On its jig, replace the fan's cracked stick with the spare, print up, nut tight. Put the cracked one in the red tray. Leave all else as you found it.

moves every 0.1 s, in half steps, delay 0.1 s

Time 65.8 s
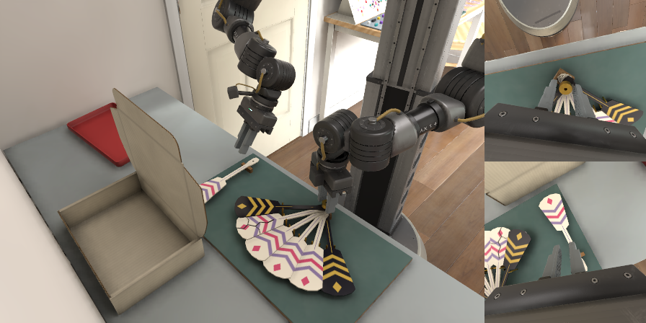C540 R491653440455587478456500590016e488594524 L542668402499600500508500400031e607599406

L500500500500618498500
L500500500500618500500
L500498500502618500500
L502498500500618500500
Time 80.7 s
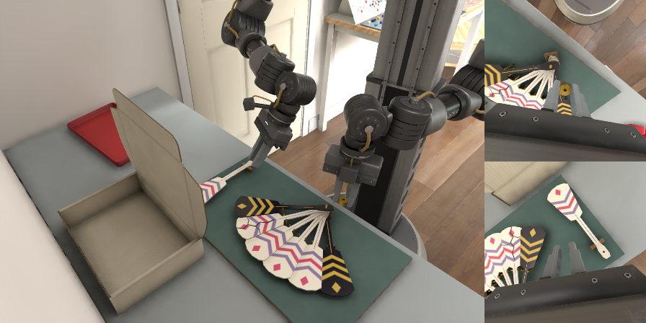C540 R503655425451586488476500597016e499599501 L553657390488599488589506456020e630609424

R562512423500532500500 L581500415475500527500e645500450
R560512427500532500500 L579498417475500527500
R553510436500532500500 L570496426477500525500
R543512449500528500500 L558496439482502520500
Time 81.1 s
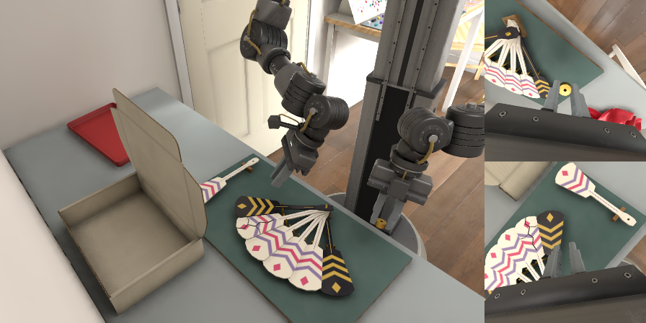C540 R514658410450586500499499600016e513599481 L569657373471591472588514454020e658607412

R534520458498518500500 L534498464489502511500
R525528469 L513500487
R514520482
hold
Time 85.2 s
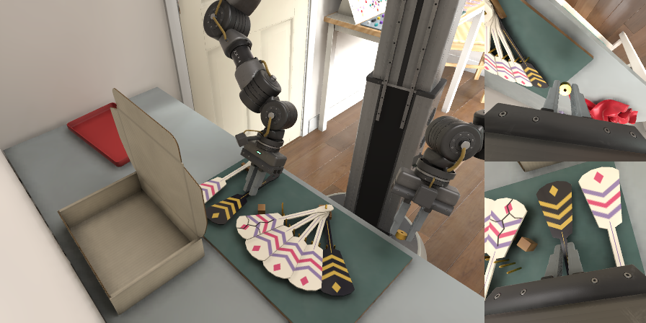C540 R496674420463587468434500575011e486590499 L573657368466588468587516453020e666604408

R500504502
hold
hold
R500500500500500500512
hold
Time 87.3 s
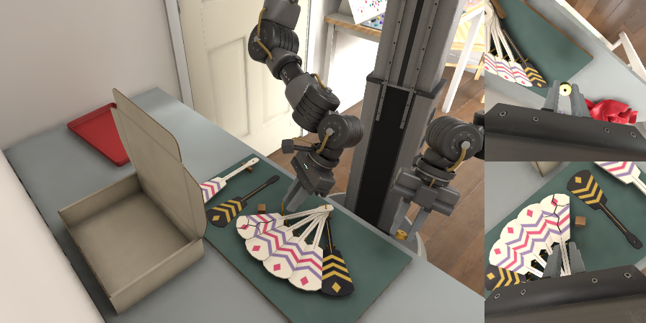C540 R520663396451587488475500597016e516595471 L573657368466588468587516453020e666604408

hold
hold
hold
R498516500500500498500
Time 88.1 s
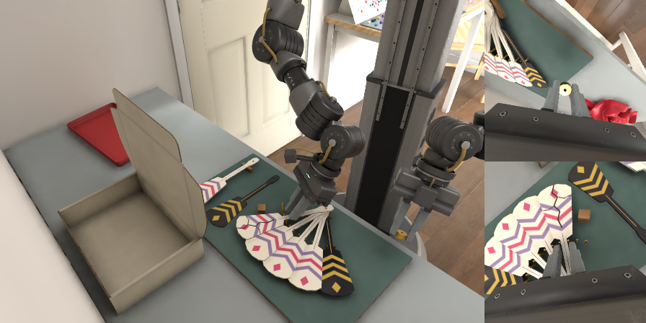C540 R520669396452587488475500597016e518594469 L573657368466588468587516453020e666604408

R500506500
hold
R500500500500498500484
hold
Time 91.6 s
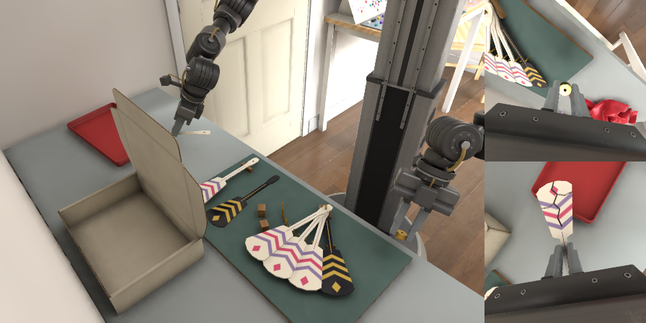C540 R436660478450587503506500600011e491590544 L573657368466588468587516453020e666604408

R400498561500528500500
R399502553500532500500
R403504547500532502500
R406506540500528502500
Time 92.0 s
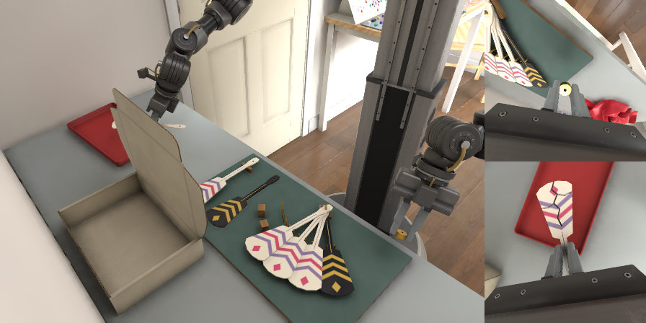C540 R416661489452587512525500597011e485588539 L573657369466588468587516453020e666604408

R403514535
R406524524500500500500
R433536511502492500500
R462540500
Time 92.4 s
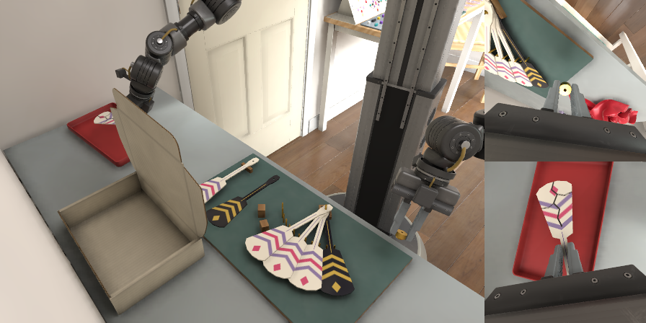C540 R397665496453587516533500594011e476583528 L573657369466588468587516453020e666604408

R487528495500496502500
hold
hold
R500498500
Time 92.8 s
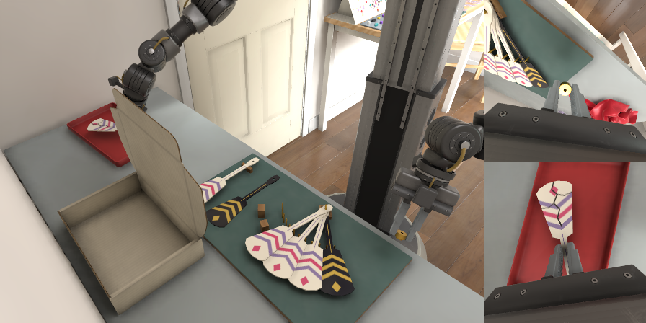C540 R395669496452587515531500595011e475583525 L573657368466588468587516453020e666604408

hold
hold
hold
R500498498
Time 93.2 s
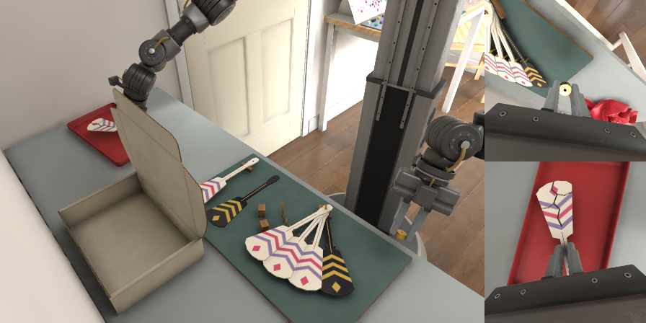C540 R394669496452587515531500595011e475583525 L573657368466588468587516453020e666604408

hold
R500500498
hold
hold
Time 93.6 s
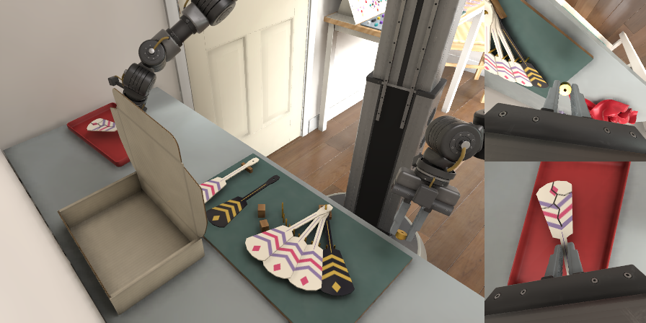C540 R394669495452586515531500595011e475583524 L573657369466588468587516453020e666604408

hold
R501508510500502500500
R498520518
R498530516
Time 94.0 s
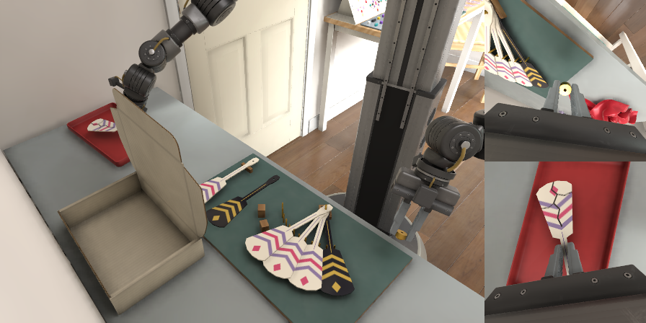C540 R394671497452587516531500595011e475583523 L573657368466588468587516453020e666604408

R499530506
R502526500
R502516500500500500512
R502508500
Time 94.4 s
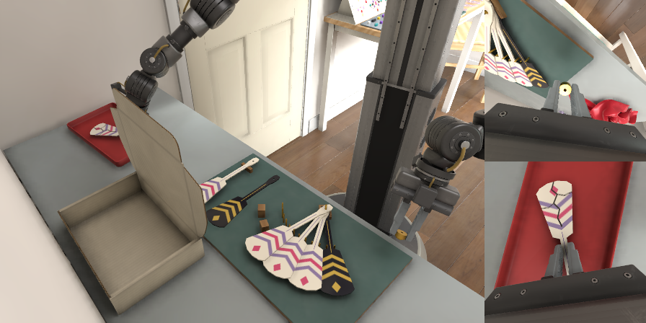C540 R394677498453587516531500595012e475583518 L573657368466588468587516453020e666604408

R500502500
hold
hold
hold
R500476500
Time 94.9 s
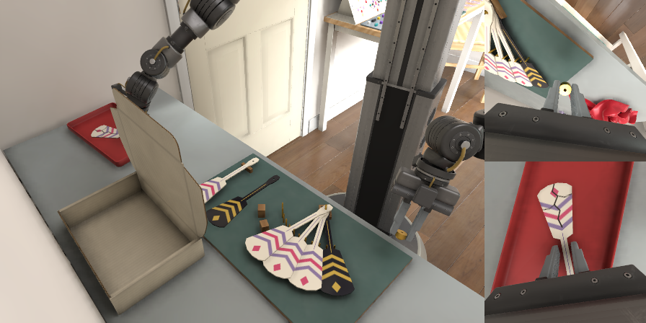C540 R394677498453587516531500595023e475583518 L573657368466588468587516453020e666604408

R504452498500502500500
R521434494500504500500e516508573
R547432485500504500500
R572444476500504500500
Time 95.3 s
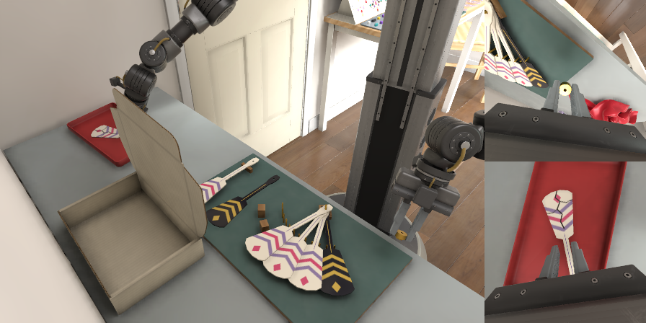C540 R397668497453587516533500594023e478584530 L573657368466588468587516453020e666604408

R591462468500500500500
R602482461500486500500
R602492457500472500500
R601498453502466500500
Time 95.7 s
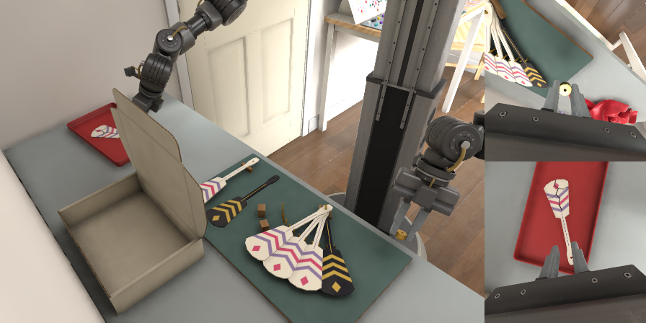C540 R415660490451586514528500596023e486588541 L573657368466588468587516453020e666604408

R601500447502466498500
R596502441500466498500
R590502438500464498500e511504513
R585502434500462500500e505500506
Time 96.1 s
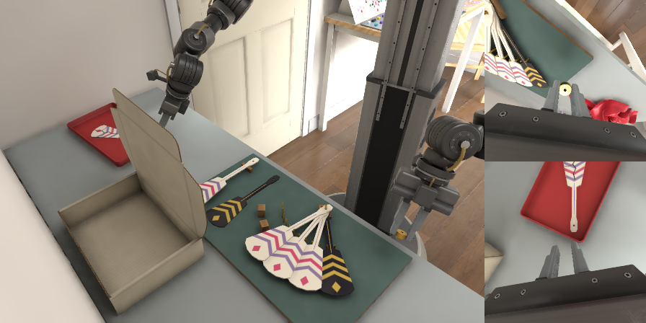C540 R434660479450586502505500600023e489589545 L573657369466588468587516453020e666604408

R583502431500460500500
R584504424500460500500
R586506420500460498500
R588504418498460498500
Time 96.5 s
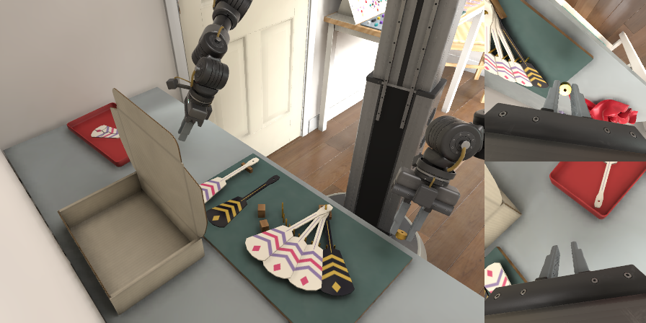C540 R451661465451586489477499597023e487589542 L573657369466588468587516453020e666604408

R589504416498460498500
R590504418500460500500
R586504422500460500500e497510454
R573504434500460500500e498508464
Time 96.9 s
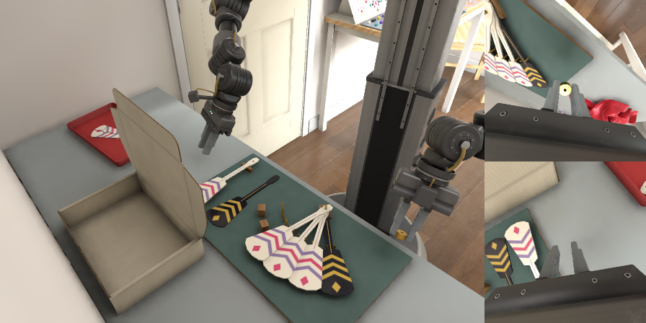C540 R469661448456586476451499587023e486590533 L573657368466588468587516453020e666604408

R559506449500464500500
R546516461500476500500
R538526466
R524522479
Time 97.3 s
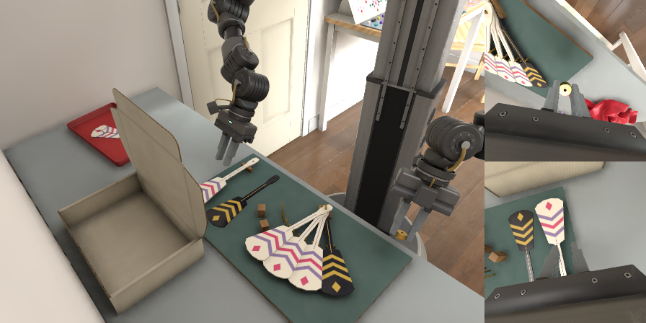C540 R480664438462586468434499575023e486591527 L573657368466588468587516453020e666604408

hold
hold
hold
hold
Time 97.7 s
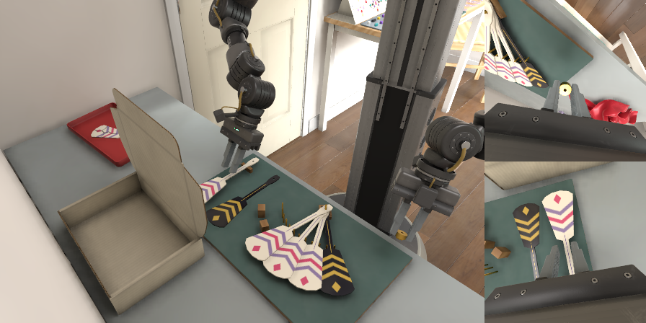C540 R482666436462586467434499575023e486592525 L573657368466588468587516453020e666604408

hold
hold
R500500502
hold
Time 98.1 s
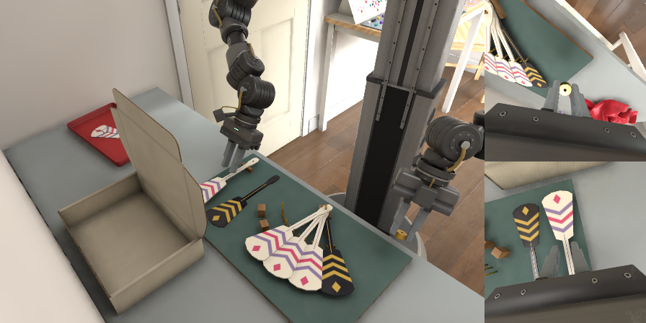C540 R482666436462587467434499575023e486592525 L573657368466588468587516453020e666604408

hold
hold
R500514500500500498500
R500528500
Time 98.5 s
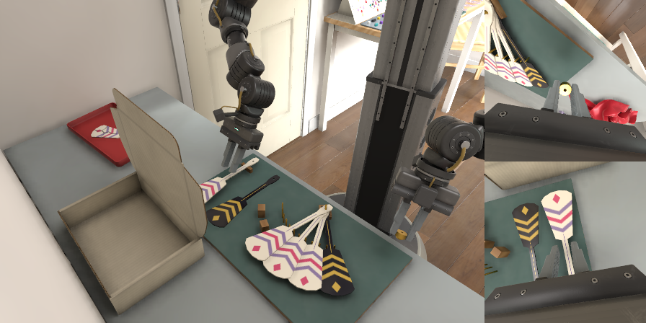C540 R482667436462587467434500575023e486592525 L573657368466588468587516453020e666604408

R500534500
R500528500498500500500
R502516500
R502506500
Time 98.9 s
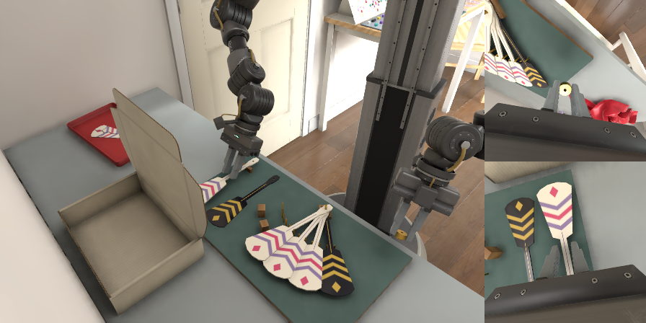C540 R482672436463587467434500575023e487593524 L573657368466588468587516453020e666604408

hold
R500500500500500500477
hold
hold
hold
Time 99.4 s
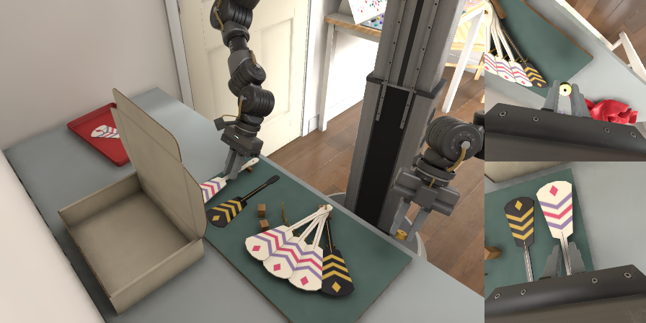C540 R482672436463587467434501575011e487593524 L573657368466588468587516453020e666604408

hold
hold
R502478500
R506456495
R522452478500508500500
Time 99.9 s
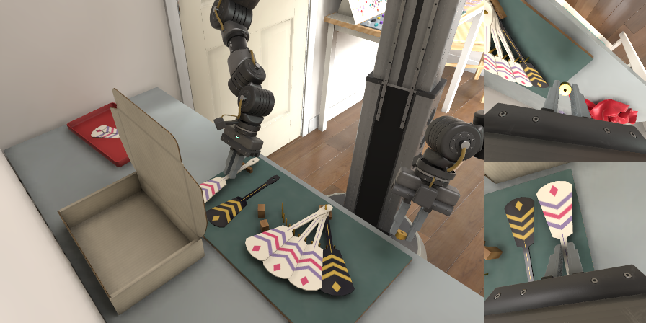C540 R482670436463587467434501575011e487592525 L573657368466588468587516453020e666604408

R539464455500516500500
R559478435502520500500
R566488426502524500500
R570494424500524500500
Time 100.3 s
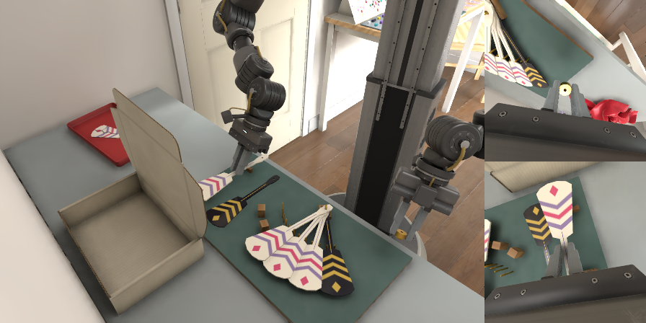C540 R491663427460587471442500582011e493597512 L573657369466588468587516453020e666604408

R570494426500524502500
R569494428500524502500
R571494428500524500500
R570494426500524500500
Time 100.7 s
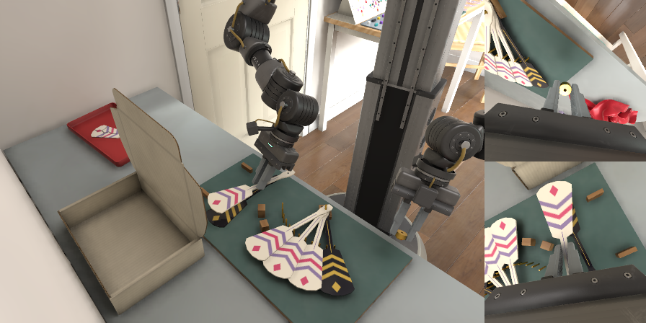C540 R505662412455587479457500591011e503598491 L573657368466588468587516453020e666604408

R569494428500524500500
R556498442500522500500
R542502457500518500500
R525512475500510500500
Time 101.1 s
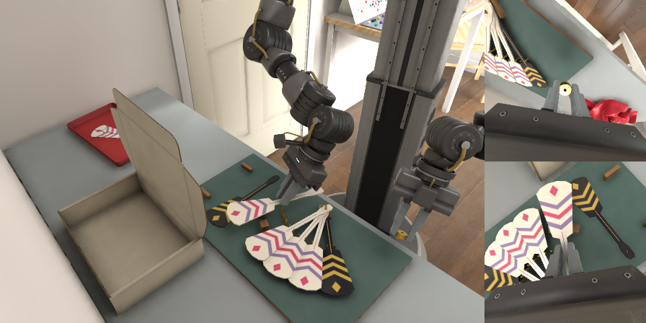C540 R517662399452587487473500596011e516597475 L574657368466588468587516453020e666604408

R516518484
R507518491
R504510496
hold
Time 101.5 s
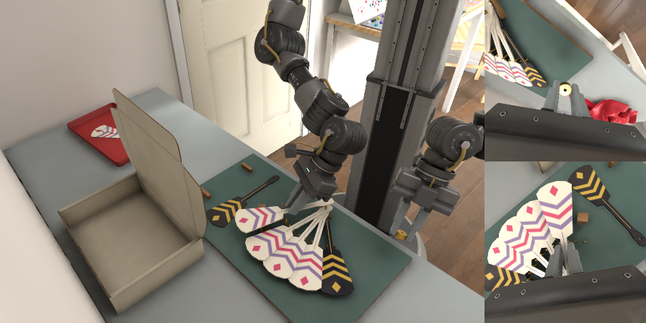C540 R520665396452587488475500597011e519596472 L573657368466588468587516453020e666604408

hold
hold
R500502502
hold
R500506500
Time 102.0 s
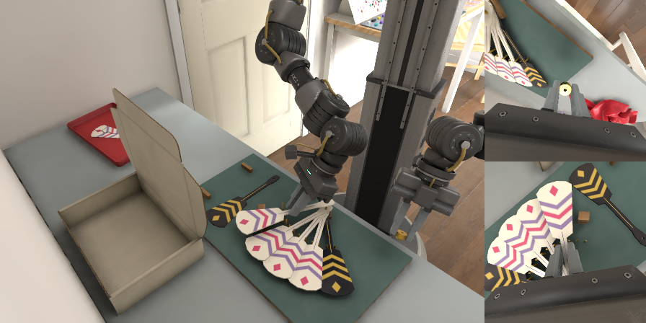C540 R520665396452587488475500597011e520596472 L573657368466588468587516453020e666604408

R500506500
R500508500
R500508500
R500506500
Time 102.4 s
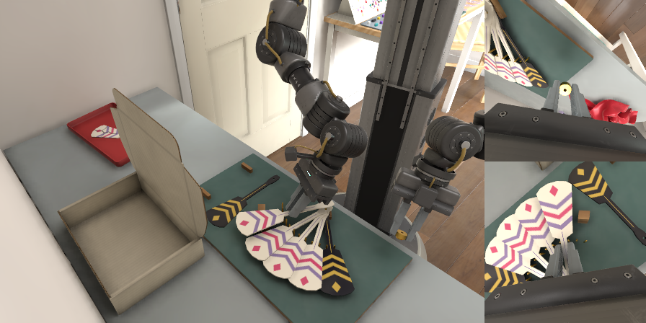C540 R520667396452587488475500597011e520596472 L573657368466588468587516453020e666604408

hold
hold
R500504502
R500508502
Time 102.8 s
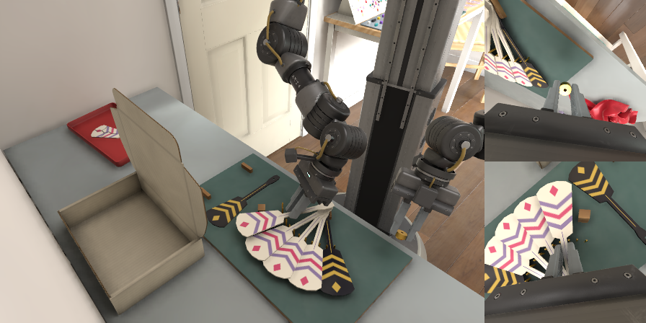C540 R520668396452587488475500597011e520596471 L573657368466588468587516453020e666604408

R500512500
R500510500
R500508500
R500504500500500500510
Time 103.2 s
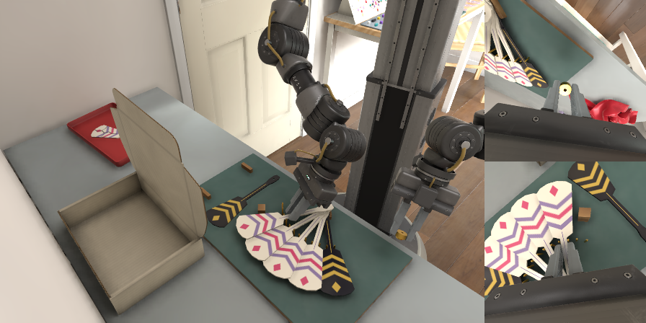C540 R520670396452587488475500597011e521596471 L573657368466588468587516453020e666604408

R500502500500500500505
hold
hold
hold
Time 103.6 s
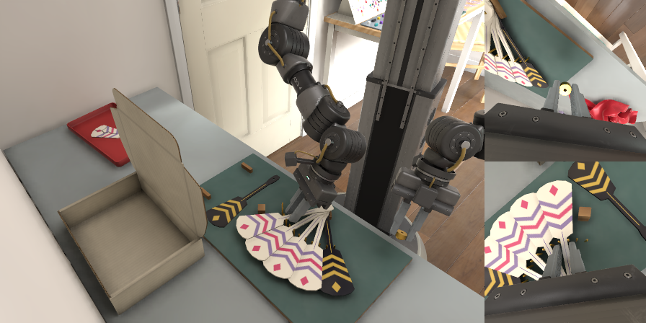C540 R520670396451587488475500597016e521596471 L573657368466588468587516453020e666604408

hold
R498478502
R495462507500498500507
R482464518500490500500
R467482532500482500500
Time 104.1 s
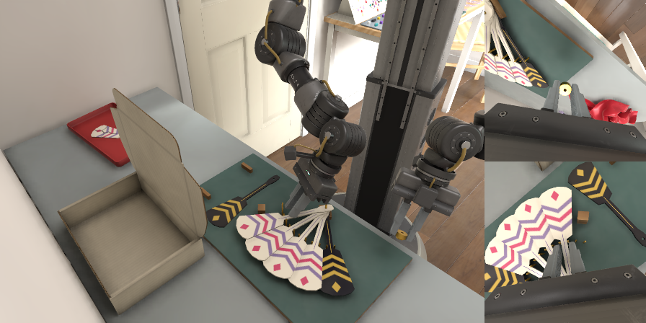C540 R519665397452587486473500596022e517597474 L573657368466588468587516453020e666604408

R449494550500472500500
R438502563500466500500e426510595
R433506570500464500500e429504602
R433506568500464500500e433498602
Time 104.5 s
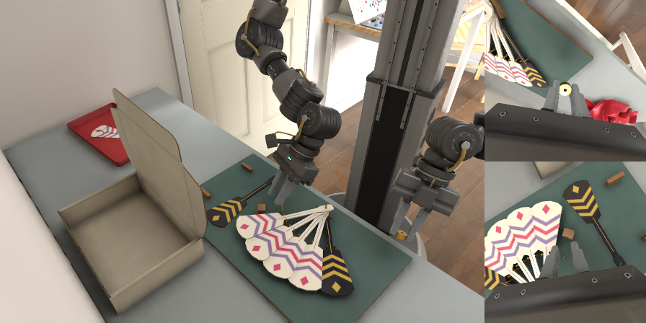C540 R508664408456587476453500588023e503598491 L573657368466588468587516453020e666604408

R444506556500464500500e443492589
R456508543500466500500e455490571
R466518536500478500500e469490552
R471526529500490500500e482492534
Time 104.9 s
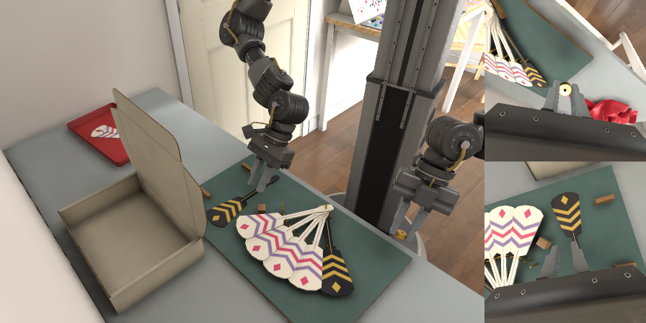C540 R498666418462587467435500576023e493597506 L573657368466588468587516453020e666604408

R484520520
R493508509
hold
hold
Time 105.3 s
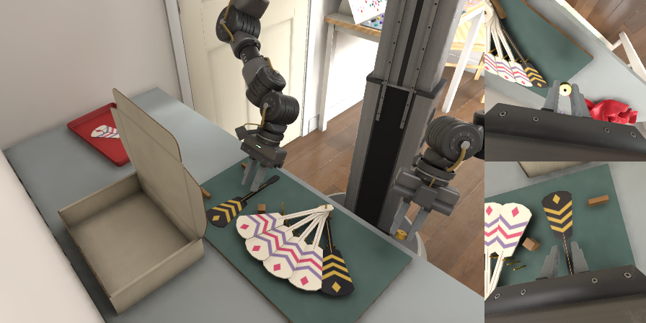C540 R496669421462587467434500575023e492596508 L573657369466588468587516453020e666604408

R502514498
R502530498
R500534498
R500528500
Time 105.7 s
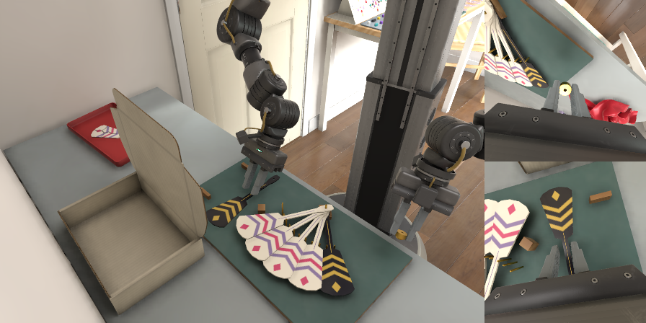C540 R496673420462587467434500575023e493596507 L573657368466588468587516453020e666604408

R500516500
hold
hold
R500502500500500500477
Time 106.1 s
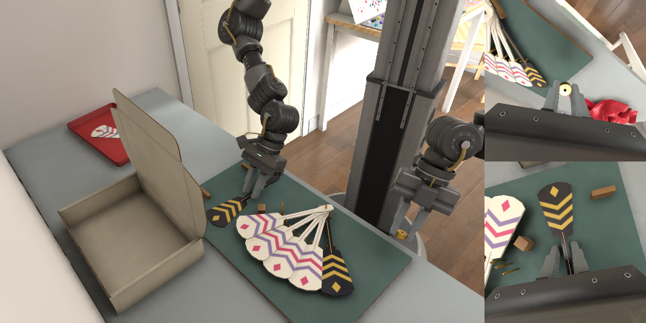C540 R496675420462587467434500575023e494597506 L573657369466588468587516453020e666604408

hold
hold
hold
hold
hold
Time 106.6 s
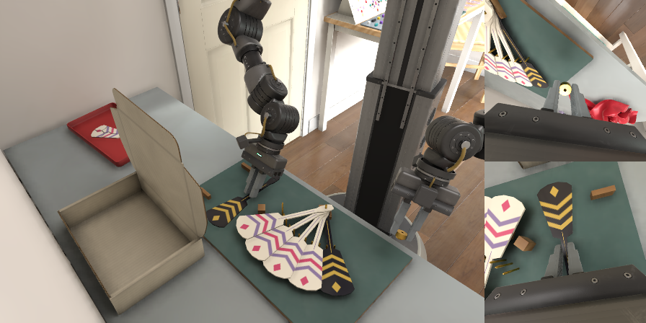C540 R496675420462587467434500575011e494597506 L573657369466588468587516453020e666604408

R500474500
R502448498
R507436491500508500500
R519446486500520500500
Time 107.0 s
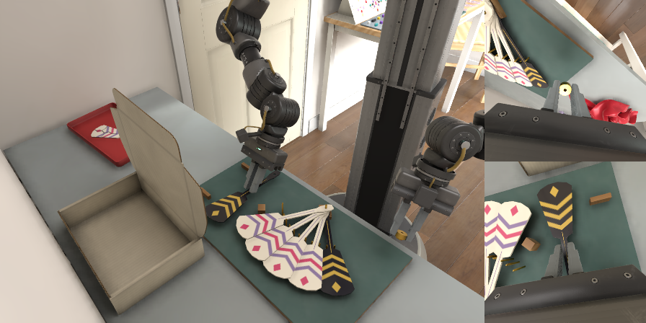C540 R497667420462587468435500576011e493596507 L573657368466588468587516453020e666604408

R532466476500530500500
R539482470500538500500
R543492467500540500500
R540494465500540502500
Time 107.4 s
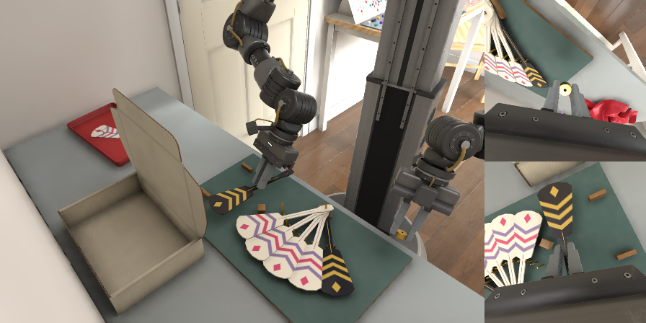C540 R504662414456587477455501589011e499598497 L573657368466588468587516453020e666604408

R543496467500540502500
R543496469500540500500
R543494469500542500500
R543494469500542500500
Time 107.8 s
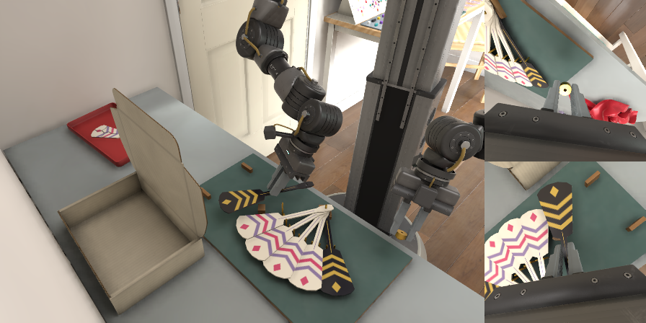C540 R512662408451587491483500598011e510598483 L573657368466588468587516453020e666604408

R539496474500538500500
R532500480500532500500
R521510486500522500500
R513520491
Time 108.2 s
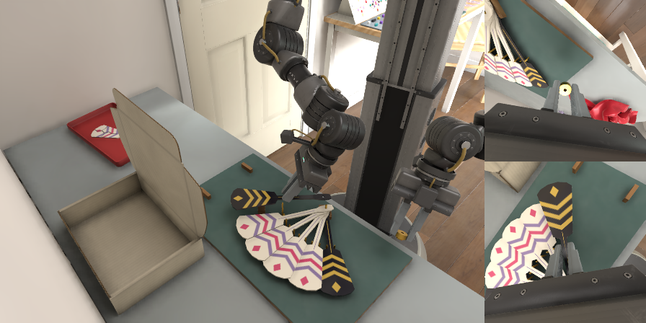C540 R519662403450587503505500600011e520597473 L573657368466588468587516453020e666604408

R508520495
R504512498
hold
hold
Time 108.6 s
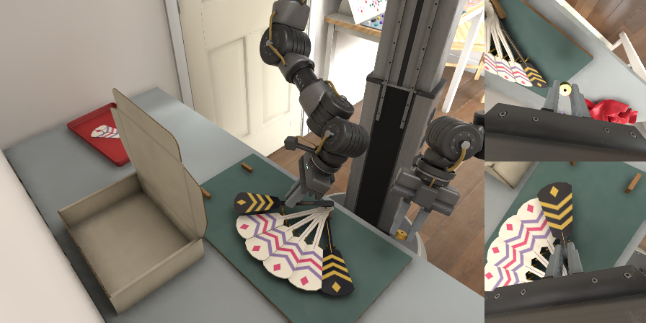C540 R520665402450587503506500600011e522597471 L573657368466588468587516453020e666604408

hold
R500500502
R502500502502500500500
R502502502
R500504502
R500508502
R500510500
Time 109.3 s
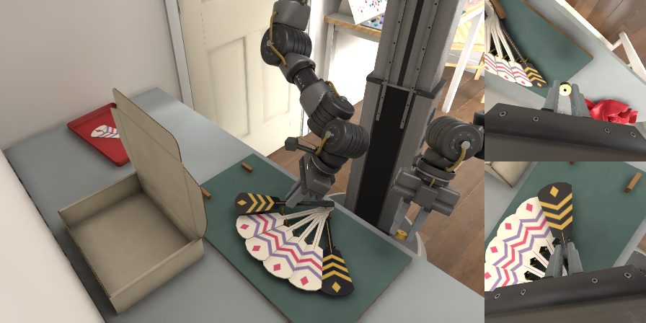C540 R520665403450587504506499600011e523597471 L573657368466588468587516453020e666604408

hold
R500502500
hold
hold
R498502500
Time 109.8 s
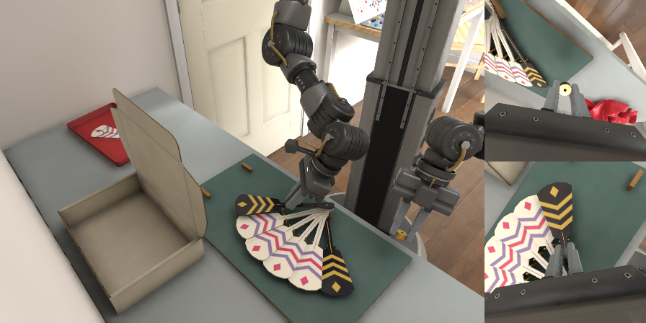C540 R520667403450587504506499600011e523597471 L573657368466588468587516453020e666604408

R498506500
R500508500
R502506500
R500504500
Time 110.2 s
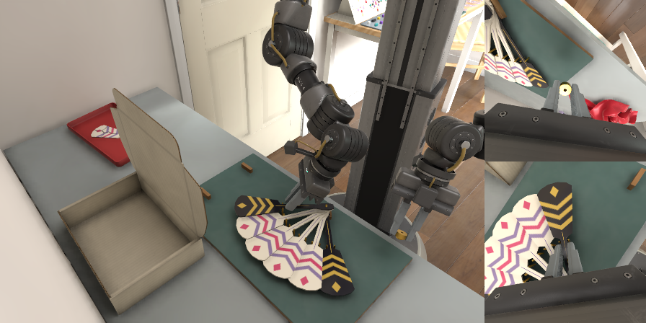C540 R520668403450587504506499600011e524597471 L573657368466588468587516453020e666604408

R500504500500500500510
R500502500500500500505
hold
hold
